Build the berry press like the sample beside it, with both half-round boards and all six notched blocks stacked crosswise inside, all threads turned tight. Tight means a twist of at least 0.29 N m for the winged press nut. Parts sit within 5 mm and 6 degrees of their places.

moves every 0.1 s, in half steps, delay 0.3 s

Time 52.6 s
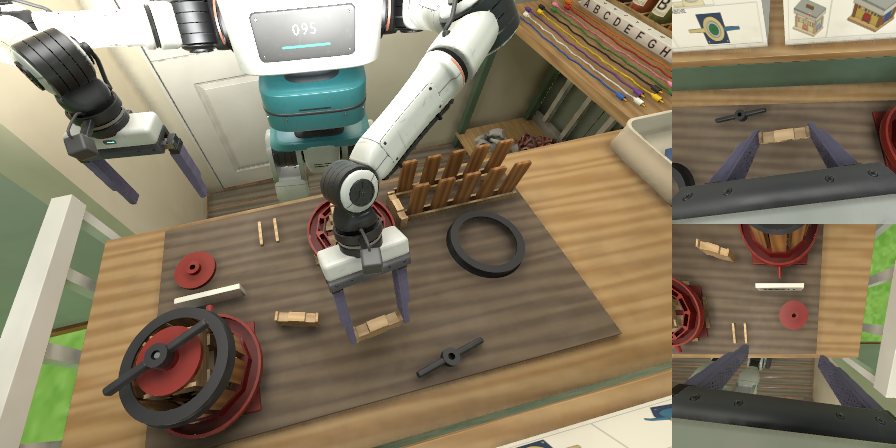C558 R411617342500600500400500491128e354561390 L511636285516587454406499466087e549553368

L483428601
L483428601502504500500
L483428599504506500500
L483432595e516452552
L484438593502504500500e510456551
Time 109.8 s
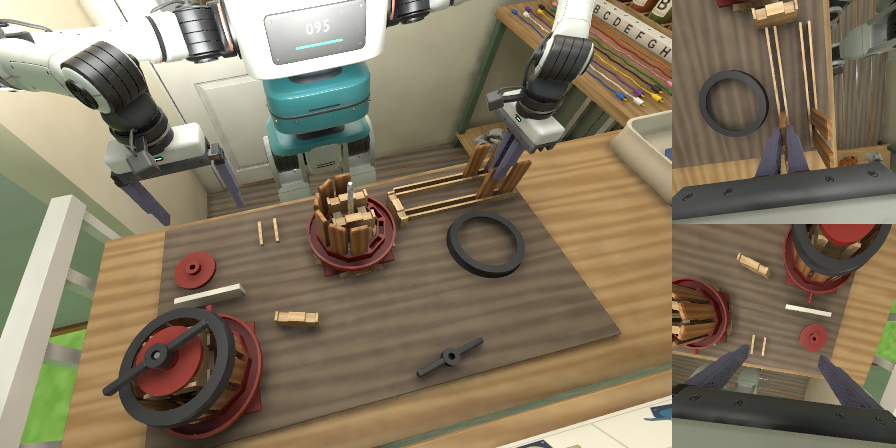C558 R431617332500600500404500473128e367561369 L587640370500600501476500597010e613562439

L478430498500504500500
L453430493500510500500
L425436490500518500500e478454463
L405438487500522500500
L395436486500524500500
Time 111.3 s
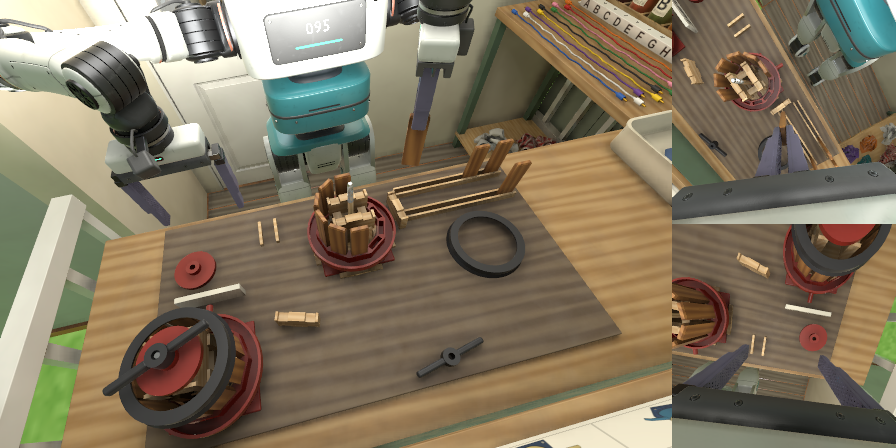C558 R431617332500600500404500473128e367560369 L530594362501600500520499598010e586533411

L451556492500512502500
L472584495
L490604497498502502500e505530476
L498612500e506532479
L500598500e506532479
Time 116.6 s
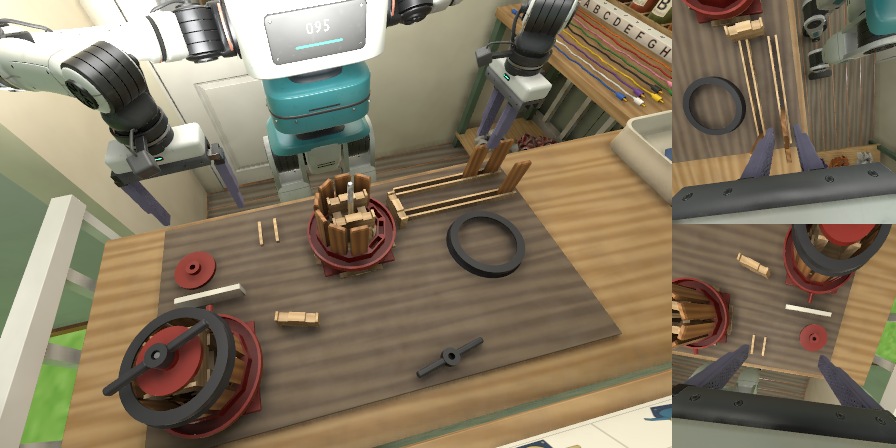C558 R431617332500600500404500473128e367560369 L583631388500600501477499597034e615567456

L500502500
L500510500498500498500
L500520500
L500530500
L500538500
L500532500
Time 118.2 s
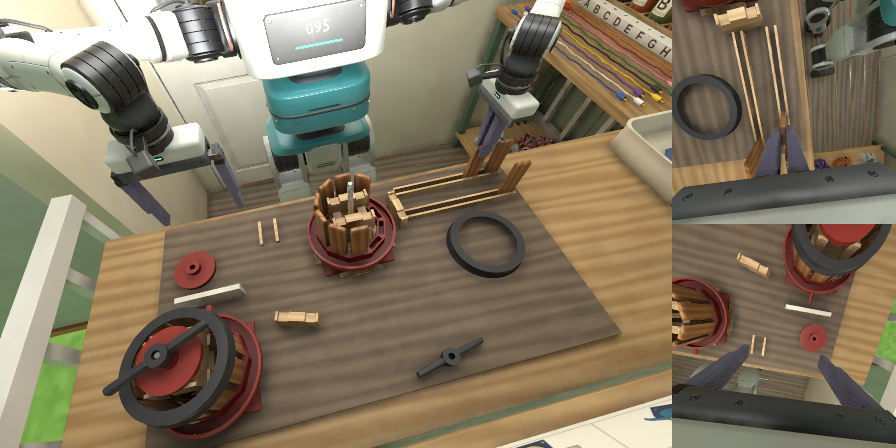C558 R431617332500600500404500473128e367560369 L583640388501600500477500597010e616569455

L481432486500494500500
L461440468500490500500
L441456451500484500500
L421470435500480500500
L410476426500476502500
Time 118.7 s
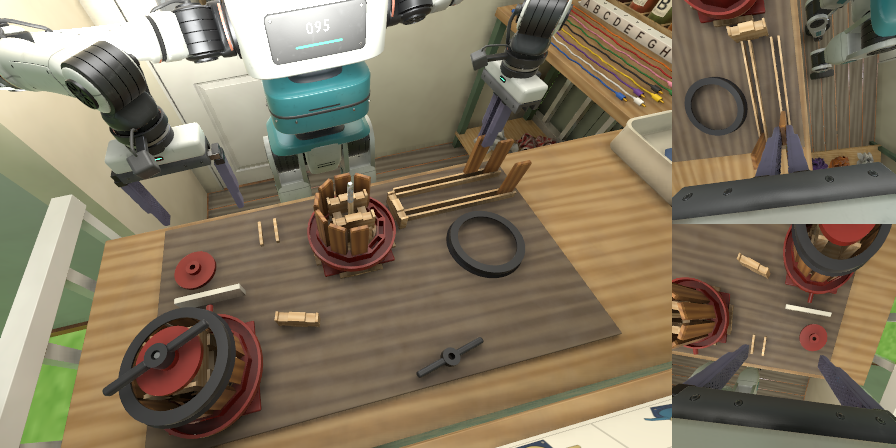C558 R431617332500600500404500473128e367560369 L581629387501600500474500597010e615565453

L404476423498476502500e447440396
L404476421498476502500e437446400
L404478421498474502500e430456406
L404478421498474502500e423466411
L404476421498476502500e417472416
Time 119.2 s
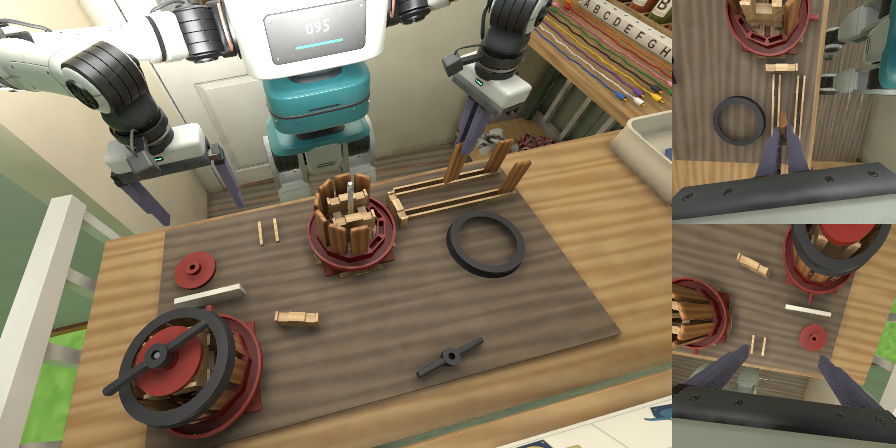C558 R431617332500600500404500473128e367560369 L560620369501600501456500590010e606549427

L406478421498476502500
L408478423498476502500
L413484428498476500500
L426504437498480500500
L443528449498484500500
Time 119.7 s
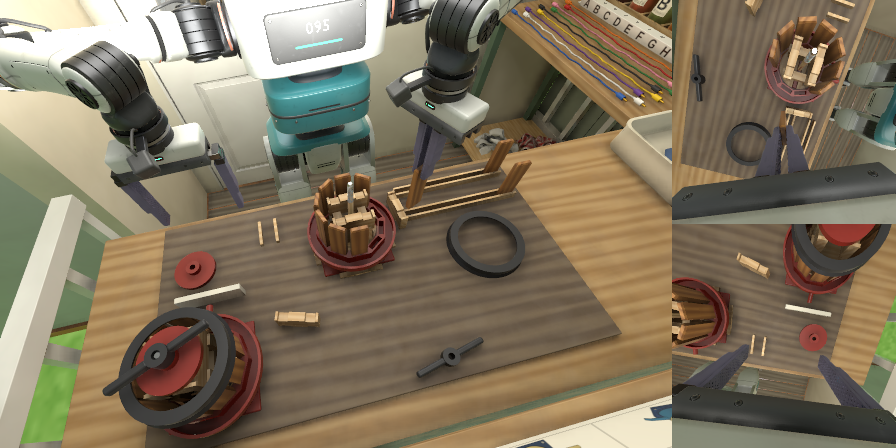C558 R431617332500600500404500473128e367560369 L534614347501600501437500577010e584539402

L468548466496490502500
L484556480498494502500
L495542491
L500522498e496502498
L502508500e500496502
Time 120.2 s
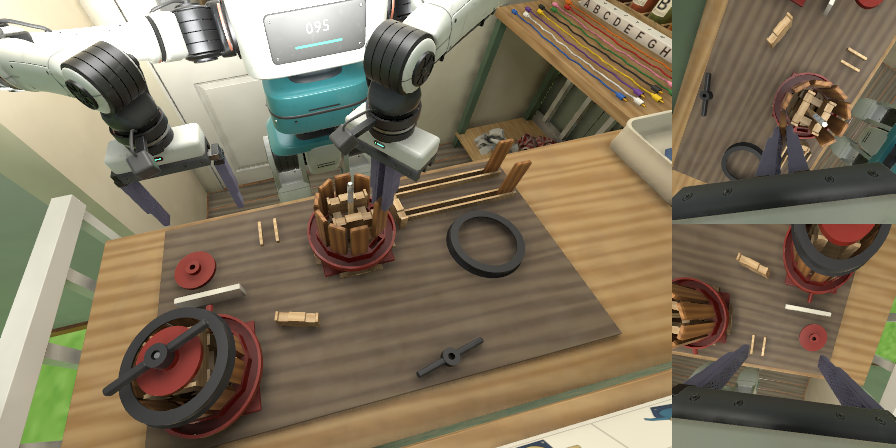C558 R431617332500600500404500473128e367560369 L515618332501600500425500566010e565543388

hold
hold
hold
L502500502500500498500
L502504504502500496500
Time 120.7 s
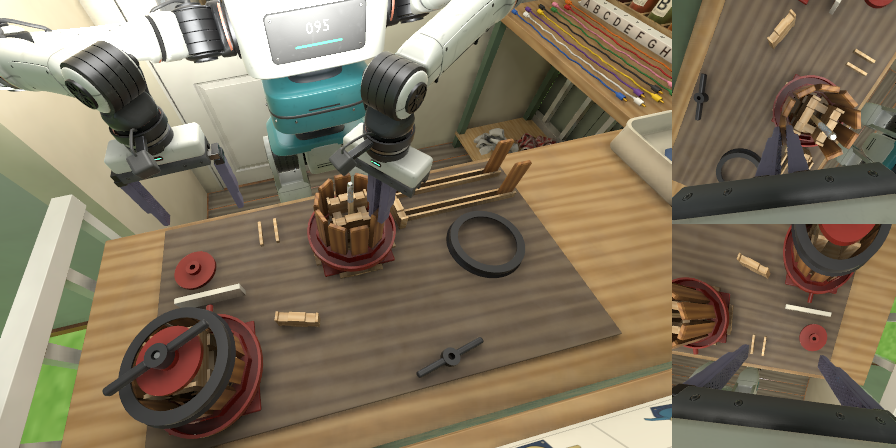C558 R431617332500600500404500473128e367560369 L515624331500600500424500565010e564545387

L500510502
L500516500
L500522500
L502528500
L502528500
L502524500
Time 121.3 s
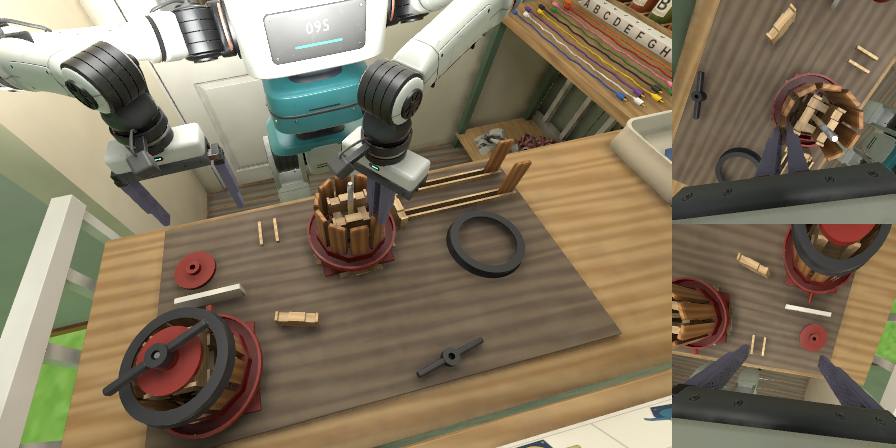C558 R431617332500600500404500473128e367560369 L515626332502600501424500565010e563546386

L502514500500500498500
hold
hold
L502508500500500498510
L502508500500500498508
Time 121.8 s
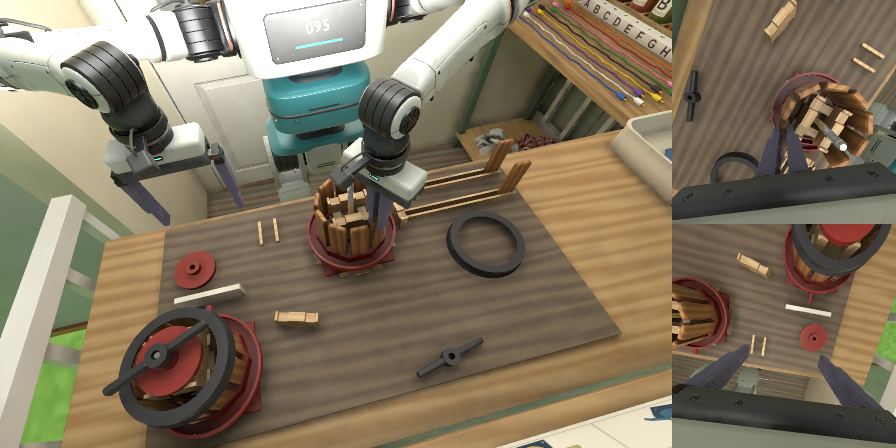C558 R431617332500600500404500473128e367560369 L515631332501600501424500565010e564548385

hold
hold
L500500498
L500488498
L500468500
L508440505500502500500
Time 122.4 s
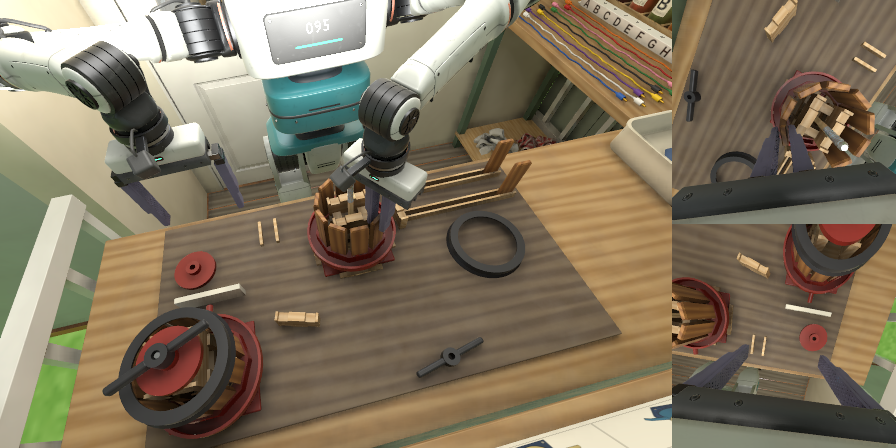C558 R431617332500600500404500473128e367560369 L515632332502600501424501565018e564548385

L519426510500504500500
L544440519500510500500
L567462532500514500504
L592486542502518500500e579488553
L609500550500522500509
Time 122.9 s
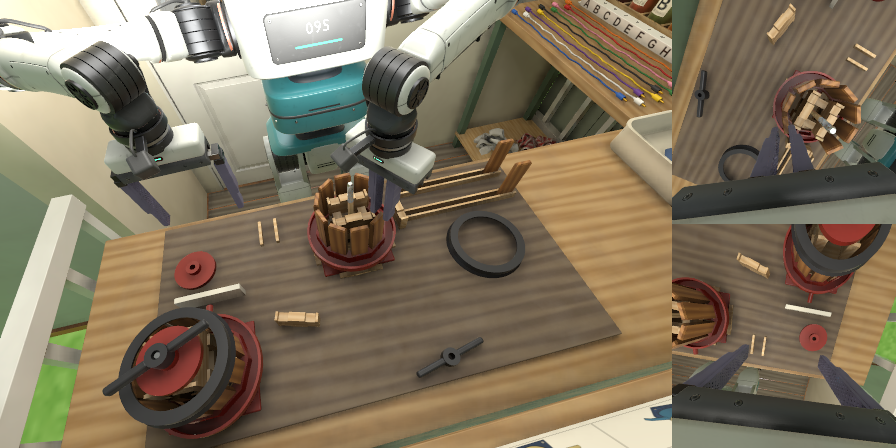C558 R431617332500600500404500473128e367560369 L517621333502600501425501566018e565543388

L617508553500524500500
L617508555502524500512
L617508555502524500500
L617506553502524500503e571524584
L619506554502524500500e561526587
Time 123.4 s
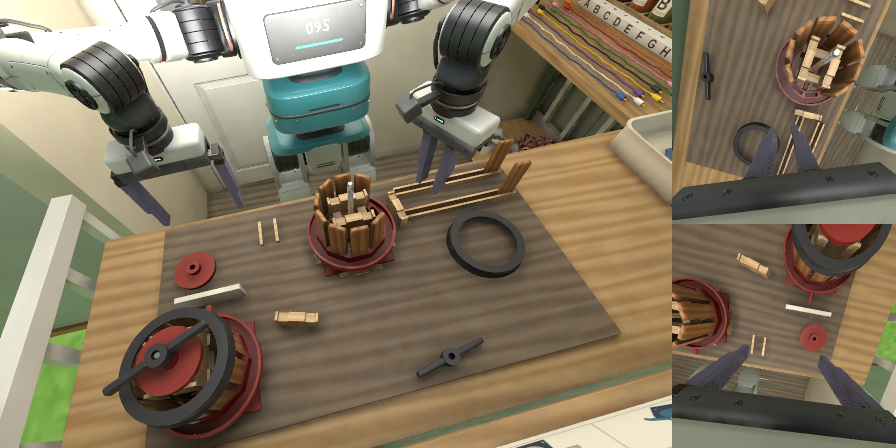C558 R431617332500600500404500473128e367560369 L542616345502600500438501579027e588542404

L617508553502524498500
L617508553500524498500
L615508553500524498500
L605512550502522500500
L590522542502518498500e519534561
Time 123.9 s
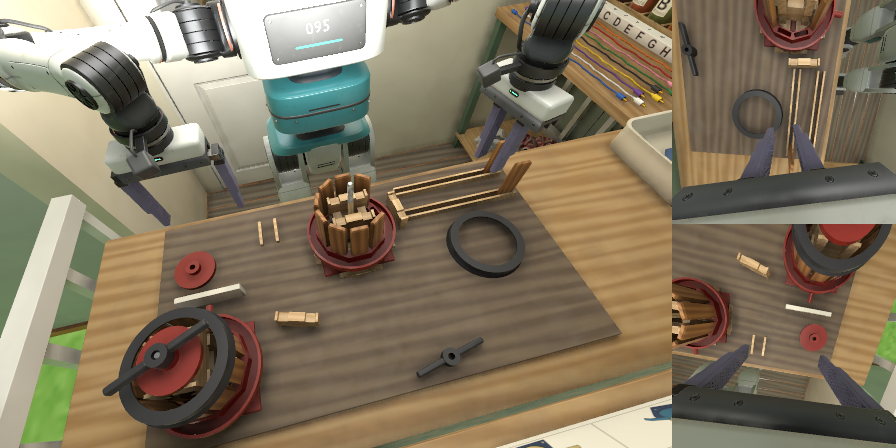C558 R431617332500600500404500473128e367561369 L574618360500600500458500591034e607550428

L565542527500512498500e512528540
L538556516500508498500
L517546508
L506524501
L500508498
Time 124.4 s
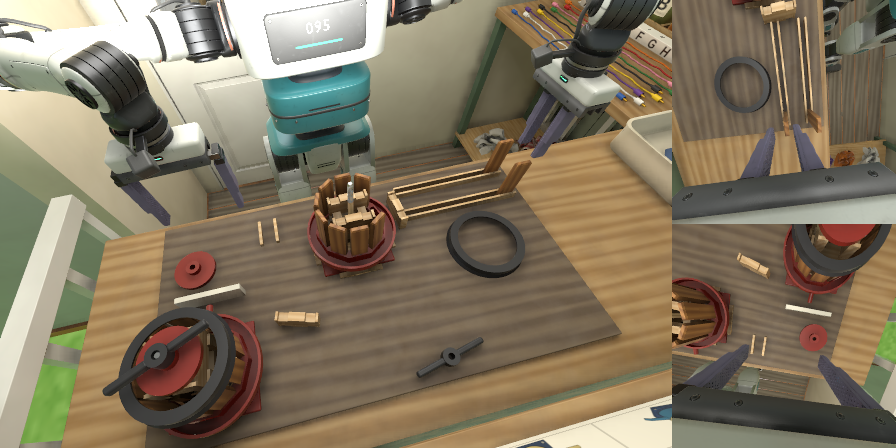C558 R431617332500600500404500473128e367560369 L600624372500600499475501597034e614562446

hold
hold
L500510500502502500500
L498520502502502502500
L498532502
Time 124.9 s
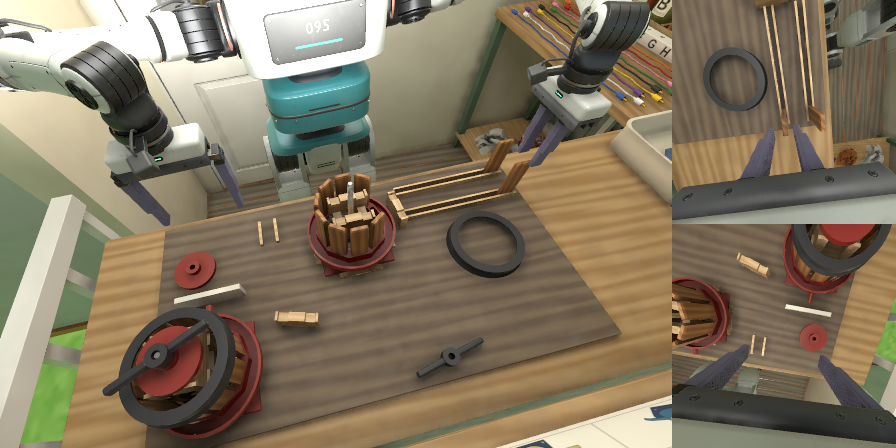C558 R431617332500600500404500473128e367560369 L602631373501600500477501597034e615564448

L500538502
L500532500
L500522500500500500466
L500510500
hold
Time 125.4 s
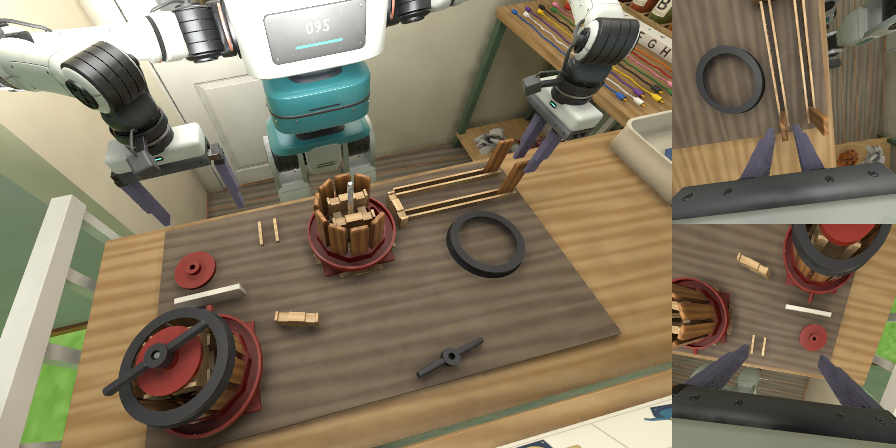C558 R431617332500600500404500473128e367560369 L602637374500600500478500597034e615566447

hold
hold
hold
L500498500
L500484500
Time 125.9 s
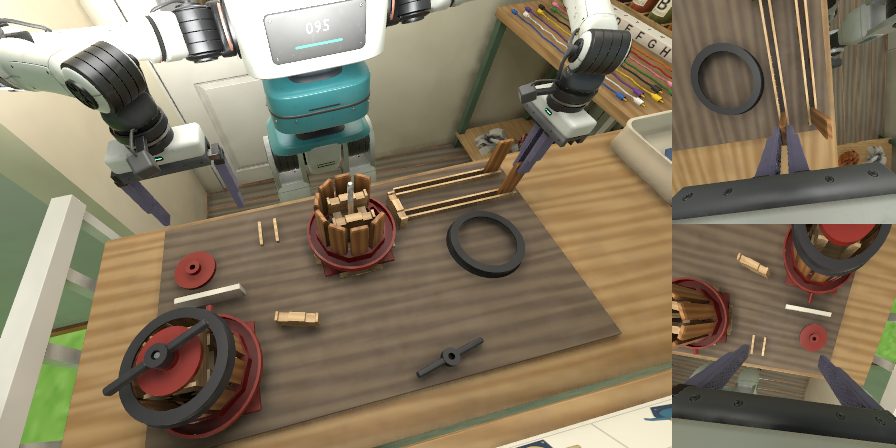C558 R431617332500600500404500473128e367560369 L602640374500600500478500597010e615567447

L498464500
L492438497500502500500
L481420494500508500500e493468491
L453426489500520500500
L424436481500532500500
L402442477502542500500
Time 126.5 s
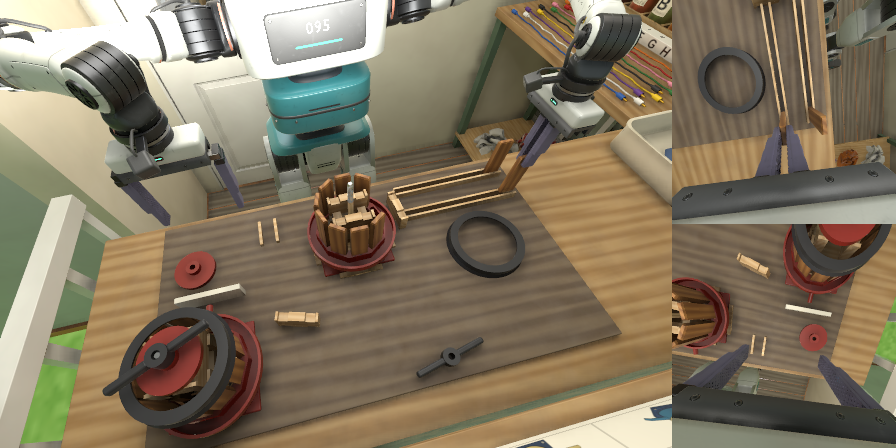C558 R431617332500600500404500473128e367560369 L601632373500600500478500598010e615565447

L390442474500546500500
L386444473500546500500e467446438
L384444473500548502500e459444435
L385442471500548502500e451450432
L386444471500546502500e445456432
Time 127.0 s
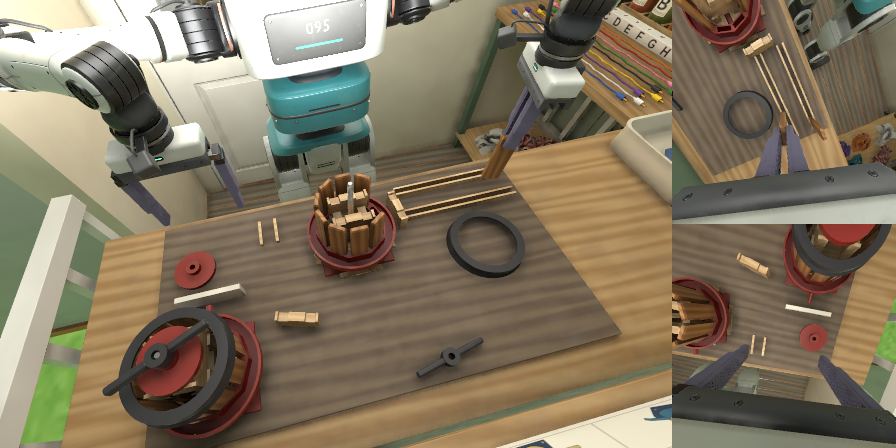C558 R431617332500600500404500473128e367560369 L580614368501600500509500600010e610554436

L386444473500546502500e439456435
L386442473500548502500e433460436
L388444473500546502500e426464437
L392450474500544502500e424470443
L404474477500540500500
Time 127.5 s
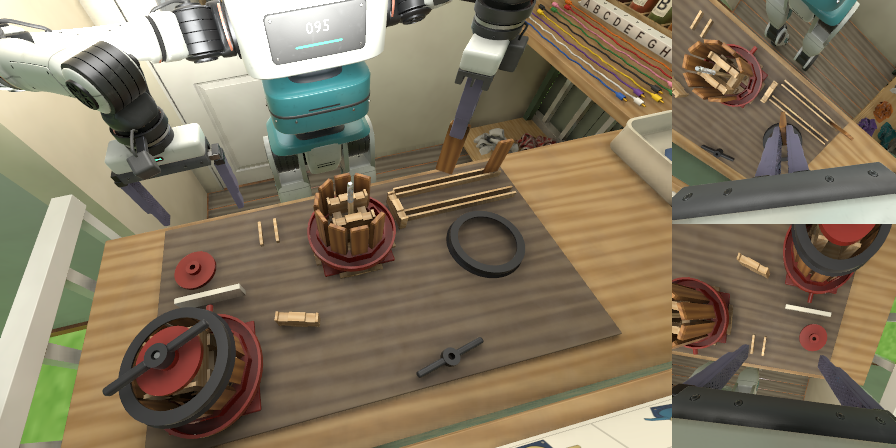C558 R431617332500600500404500473128e367560369 L549599360500600501552499585010e596539417

L422506481500534500500
L443544486498524502500
L463576490498516502500
L483602494e505534476
L494616497e512538481
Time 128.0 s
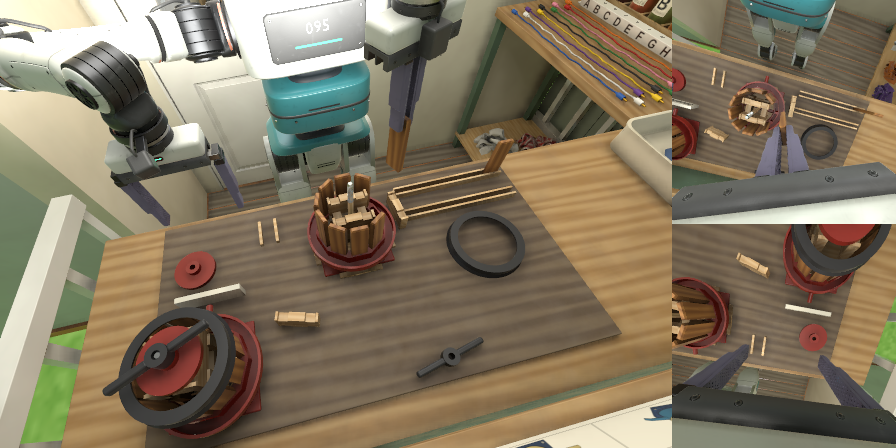C558 R431617332500600500404500473128e367560369 L521590354501600501581499558010e577533401

L500606500e514538483
L502584502e510532487
L502550502
L500524500
L500508500
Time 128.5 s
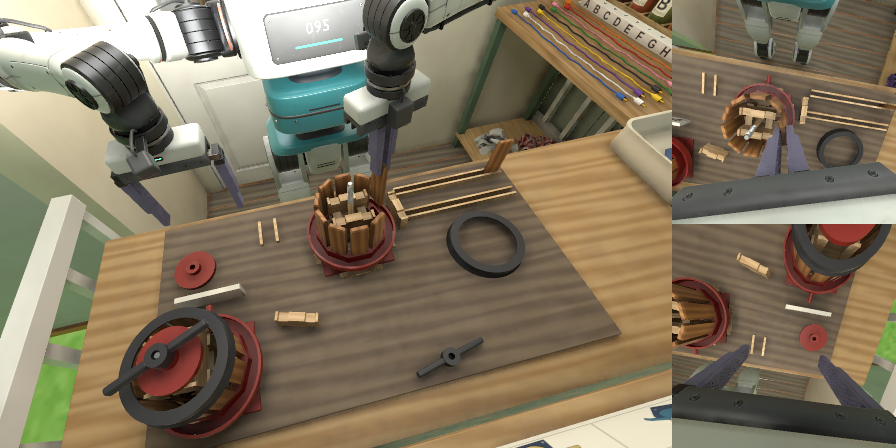C558 R431617332500600500404500473128e367560369 L516616352500600500585500552010e577543395

hold
hold
L500508500
L500516500500502500500
L500524500
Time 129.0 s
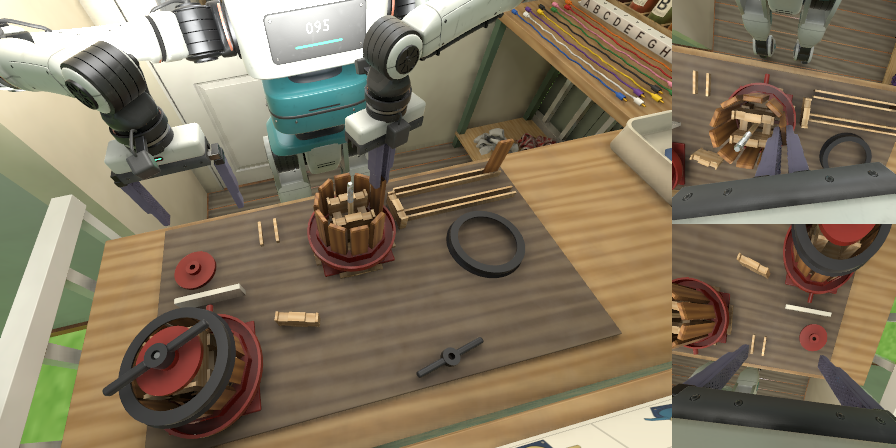C558 R431617332500600500404500473128e367560369 L516624352500600500585500553010e578546393

L500528500
L500528500
L500524500
L500514500
hold
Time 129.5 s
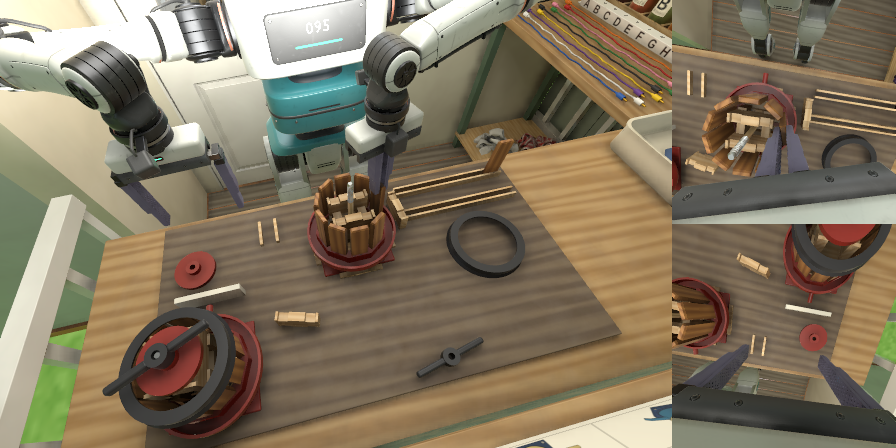C558 R431617332500600500404500473128e367560369 L516629352500600500586500552010e578548392

hold
L500504500500500500510
L500504500500500500508
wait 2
L500498500
L500484500
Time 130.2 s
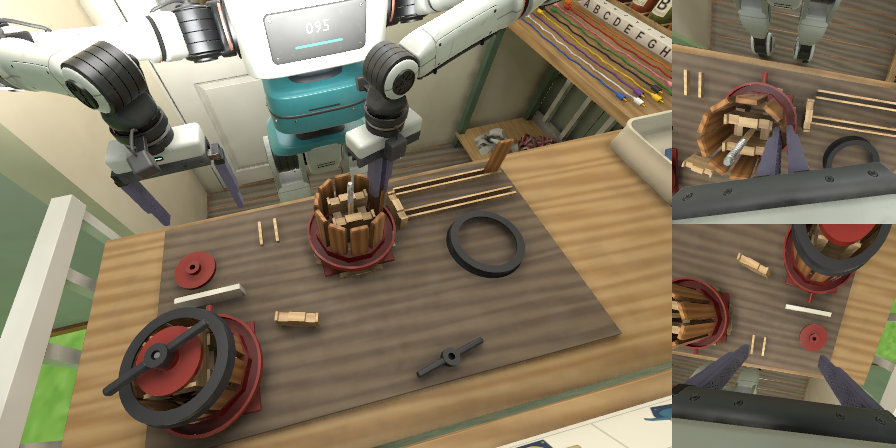C558 R431617332500600500404500473128e367560369 L516631352500600500585500552017e578549392

L502466500
L506442501500496500500
L515428506500492500500e507464525
L536436516500484500500
L557456529500476500503
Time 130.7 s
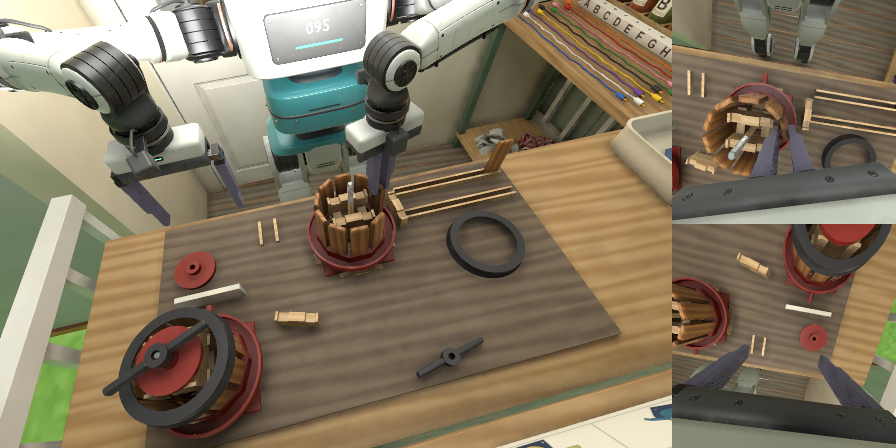C558 R431617332500600500404500473128e367560369 L516627352500600500585500552018e579548392

L582482539500464500500
L601502548502456500508
L611510551502452500500e577512587
L613510553500450498505e570516594
L613508553500450498500e566528598
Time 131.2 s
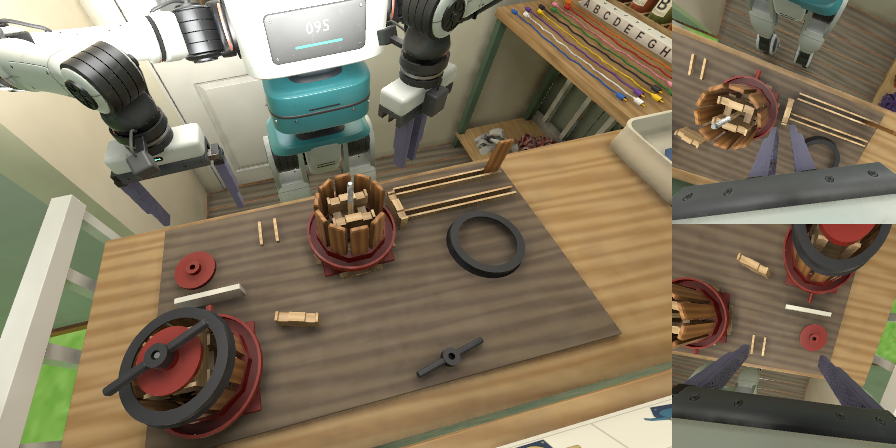C558 R431617332500600500404500473128e367560369 L531615360500600500571501571026e588542404

L615510553502450498503e557538599
L615510553502450498500e549546600
L615510553502450498500e541554599
L615510553500450498500e531558598
L613510553500450498500
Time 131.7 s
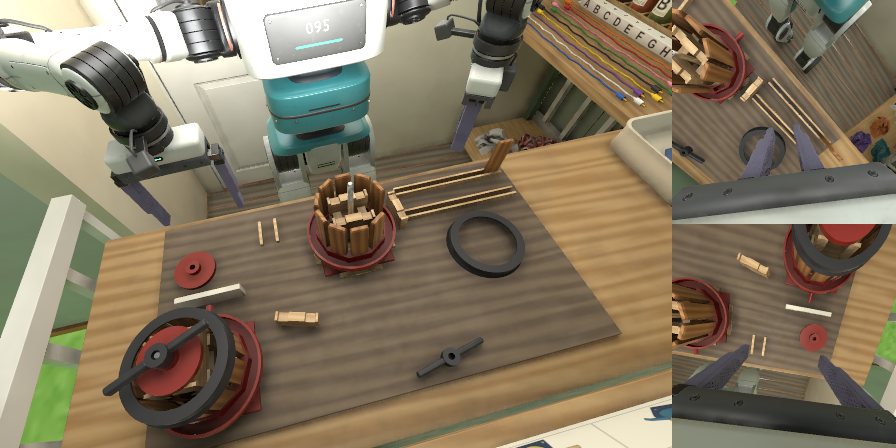C558 R431617332500600500404500473128e367561369 L562617374499600500531500595034e608549431

L602516546502456498500
L586526538502462498500
L561544527502474496500
L536556516500486496500
L517544506500494498500
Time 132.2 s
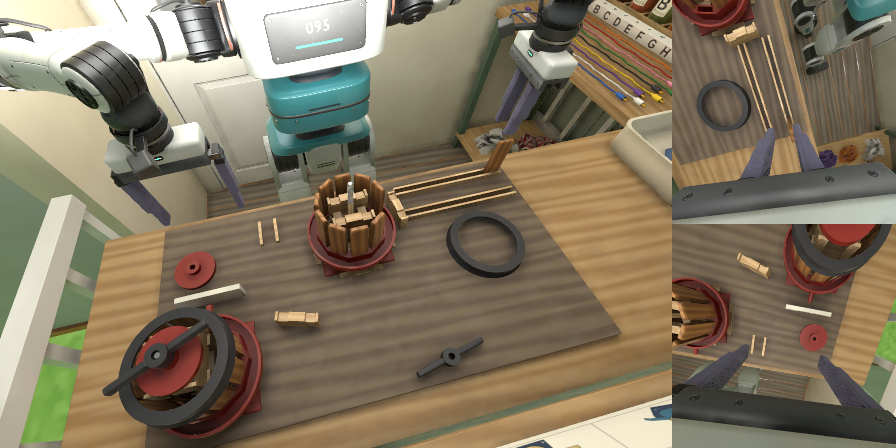C558 R431617332500600500404500473128e367560369 L591621388499600499487500599034e615566457

L506522501
hold
L500502500
hold
hold
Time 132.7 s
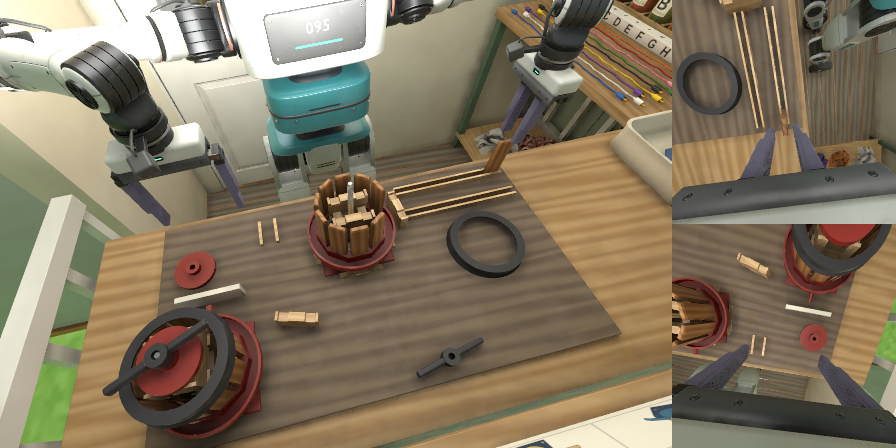C558 R431617332500600500404500473128e367560369 L598631392500600500476500597034e615574464

hold
L498508500
L498520502
L500532502
L500538500
L500532500
L500520500500500500466
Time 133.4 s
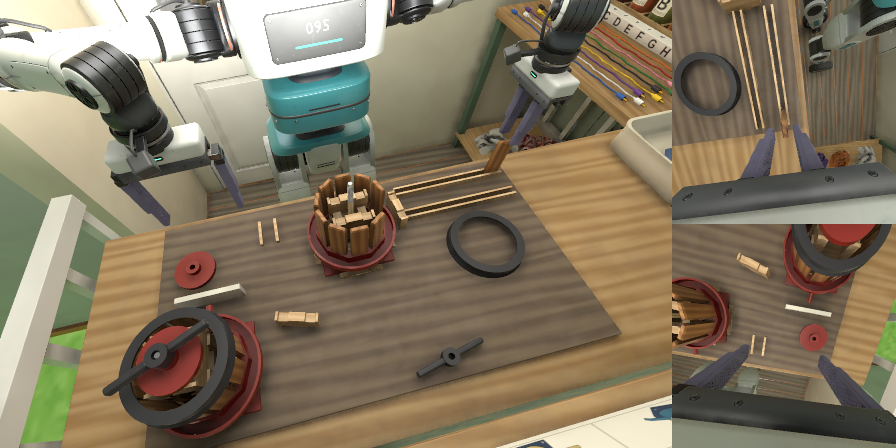C558 R431617332500600500404500473128e367560369 L597633392500600500477500597034e615575464

L500510500
hold
hold
hold
hold
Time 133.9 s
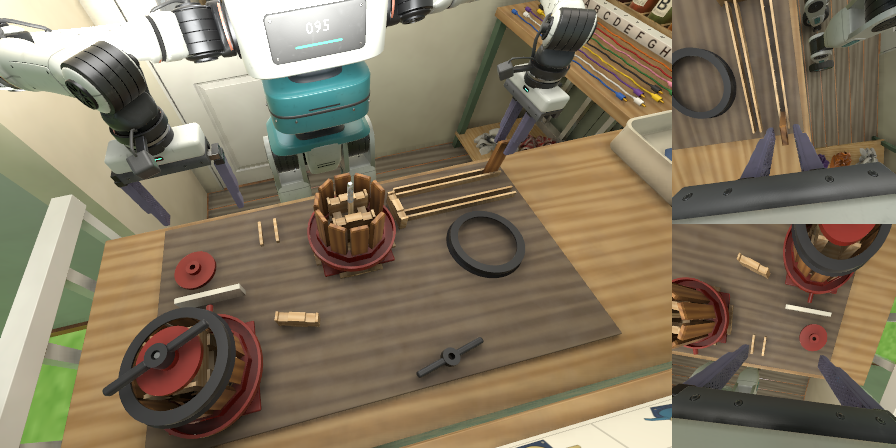C558 R431617332500600500404500473128e367560369 L597640392500600500477500597034e615576465

hold
hold
hold
hold
L500496500
L500484500
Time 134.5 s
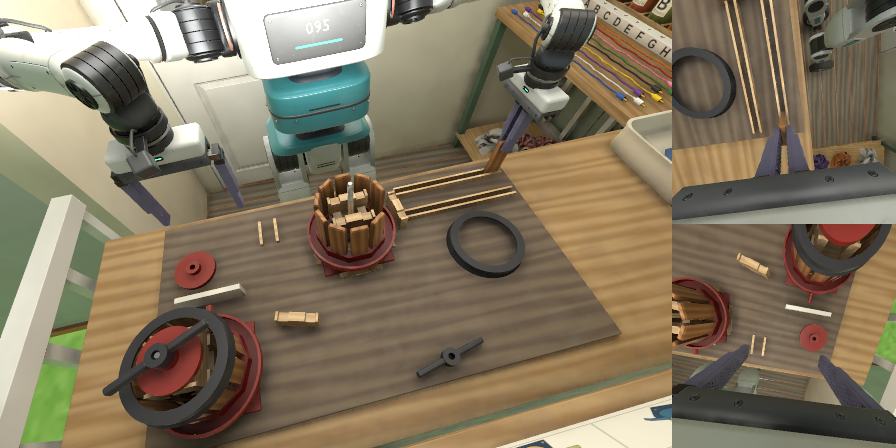C558 R431617332500600500404500473128e367560369 L597640392500600500477500597010e615576465

L498468500
L492446495500496500500
L483428488500492500500
L460432475502482500500
L436442461502472500500
L419446449500464500500
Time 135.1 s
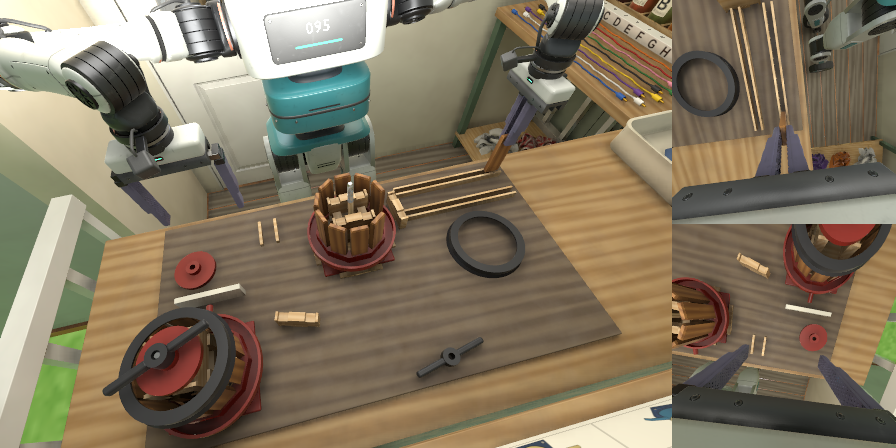C558 R431617332500600500404500473128e367560369 L597633391500600500476500597010e615575464

L408448443498458500500e479422415
L404448441498456500500
L406446441500456502500
L406448439500456502500
L406448439498456502500
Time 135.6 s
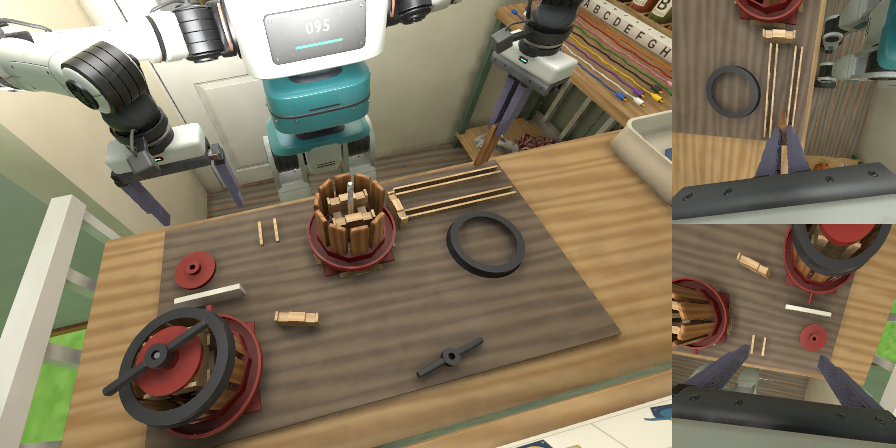C558 R431617332500600500404500473128e367560369 L579617380501600501450500586010e613559446

L404448441498458502500e434436426
L404446441498458502500
L406448439498456500500
L406448441498458500500
L410452444498460500500
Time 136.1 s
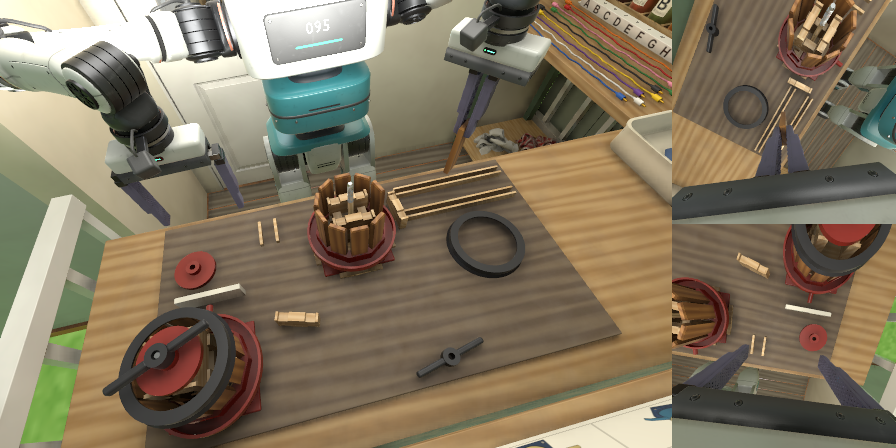C558 R431617332500600500404500473128e367560369 L553602364500600501419500559010e599540422

L417462448498462502500e414470456
L428490456498466502500
L440522461498472500500
L461558473500482500500
L478584483500490502500
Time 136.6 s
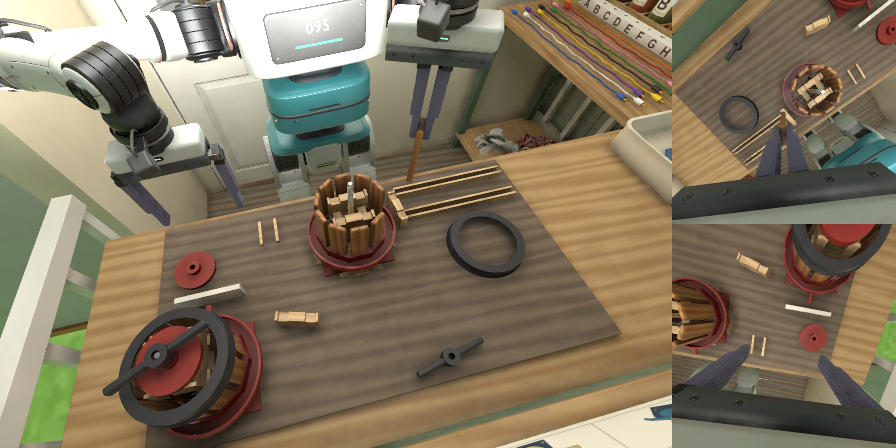C558 R431617332500600500404500473128e367560369 L528589348500600501403500523010e576529405

L491606493
L498612500
L502596502500500500500e508526483
L502574500
L500544500
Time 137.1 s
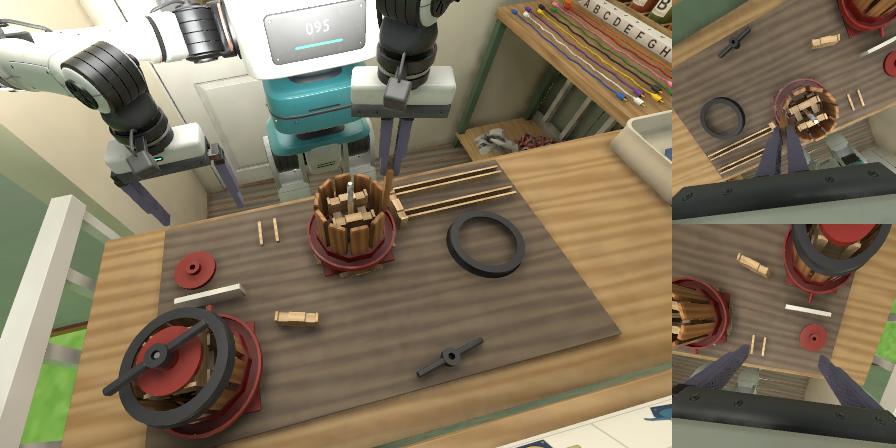C558 R431617332500600500404500473128e367561369 L519606341500600501400500508010e569533396

L500522500
L500506500
hold
hold
hold
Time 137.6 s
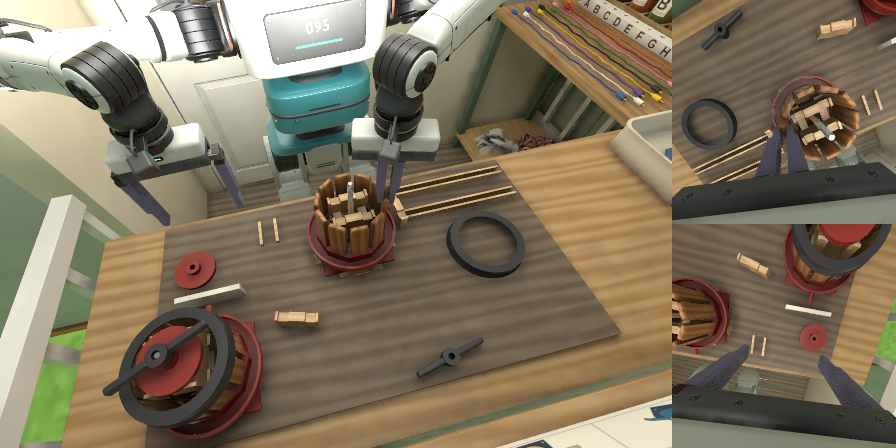C558 R431617332500600500404500473128e367560369 L519624341500600501400500508010e570539393

L502500502
L504504504500498500500
L502510504
L500516502
L500522500
L500526500
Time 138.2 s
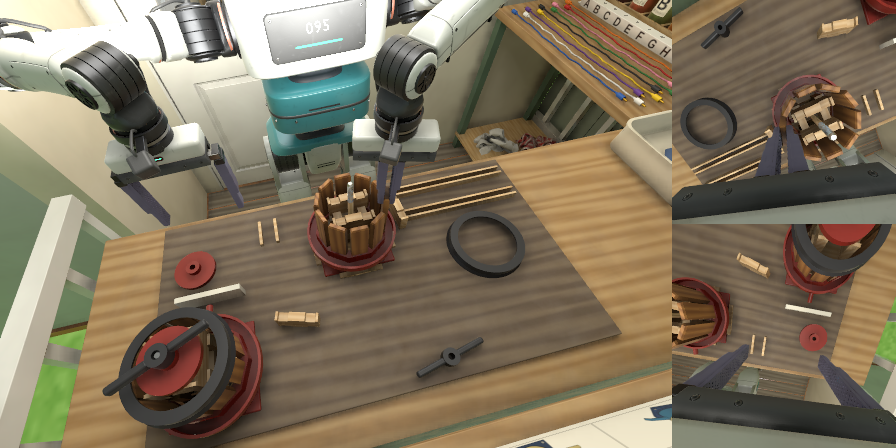C558 R431617332500600500404500473128e367560369 L519624342500600501400500507010e570539393

L502526500
L502524500
hold
L500504500
hold
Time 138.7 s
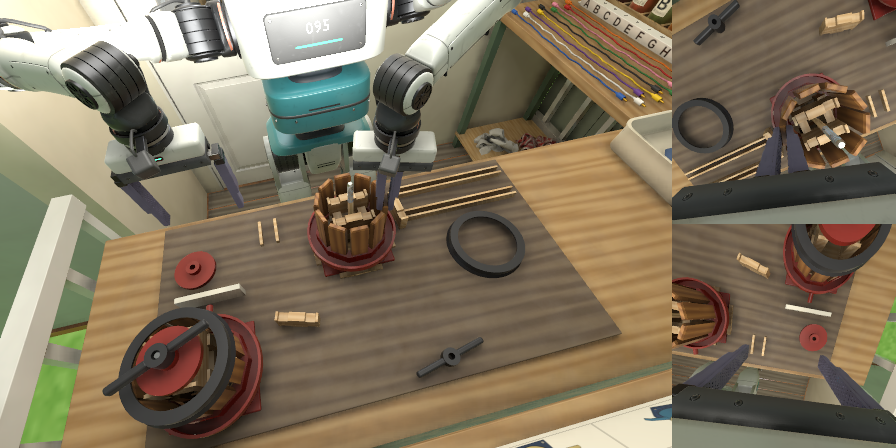C558 R431617332500600500404500473128e367560369 L519631342500600501400500507010e571541392

L502504500
L502504500500500500510
L502504500500500498508
hold
hold
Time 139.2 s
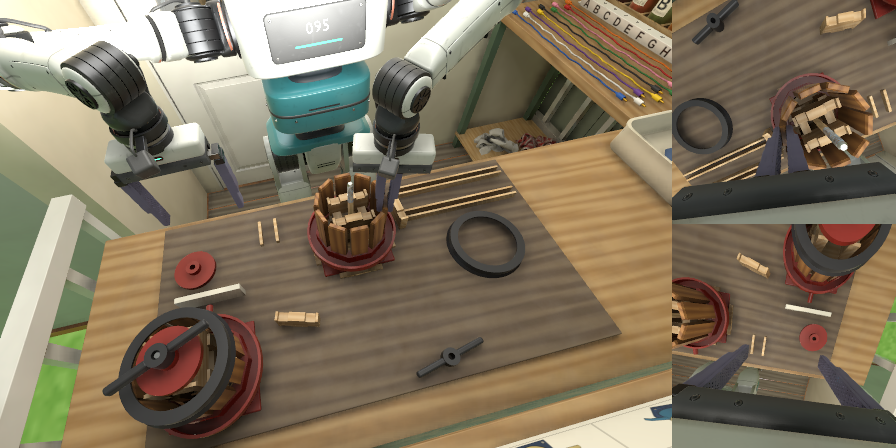C558 R431617332500600500404500473128e367560369 L519631342500600501400500507010e571542391

L500500500
L498484500
L500466502500500502500
L503444506498498502500
L506432515494492501506
